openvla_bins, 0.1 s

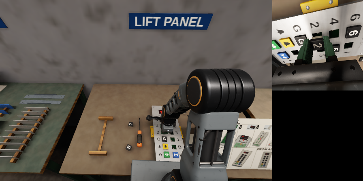R 168 233 718, 0 69 72, 3 -72 69, 29. Base. Camera 758, 0 -70 -72

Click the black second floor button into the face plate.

128 131 131 128 128 128 0 128 128 128
